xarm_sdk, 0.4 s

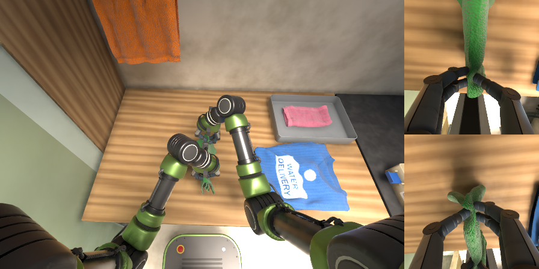R 537 -23 139, 0 2 -100, -6 -100 -2, 5, tips 0 -11 143, 12 11 145, -12 11 145. L 374 -10 139, 4 3 -100, -9 -100 -3, 4, tips 0 11 143, 12 -12 145, -12 -10 144. Base. Head 0 57. Camera 103 0 860, 54 0 -84, 0 -100 0
right.set_servo_cartesian([537.5, -22.9, 138.5, -179.1, 0.0, -3.3])
right.set_gripper_position(32)
right.move_thumb(0.0, -10.6, 142.7)
right.move_index(11.5, 11.1, 144.7)
right.move_middle(-11.5, 11.4, 144.8)
left.set_servo_cartesian([374.4, -10.0, 139.4, -178.3, -2.2, -5.0])
left.set_gripper_position(28)
left.move_thumb(0.0, 10.5, 142.5)
left.move_index(11.5, -11.7, 144.6)
left.move_middle(-11.5, -9.8, 144.0)
base.move(0.0, 0.0, 0.0)
head.move(0.1, 57.4)

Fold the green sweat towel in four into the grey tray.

right.set_servo_cartesian([535.4, -36.6, 164.2, -175.3, 0.5, -9.0])
right.set_gripper_position(0)
right.move_thumb(0.0, 5.9, 134.6)
right.move_index(11.5, -1.3, 139.6)
right.move_middle(-11.5, -1.8, 139.7)
left.set_servo_cartesian([377.6, 7.9, 164.9, -169.8, -7.6, -17.4])
left.set_gripper_position(0)
left.move_thumb(0.0, -6.0, 134.4)
left.move_index(11.5, 1.2, 139.5)
left.move_middle(-11.5, 2.0, 139.0)
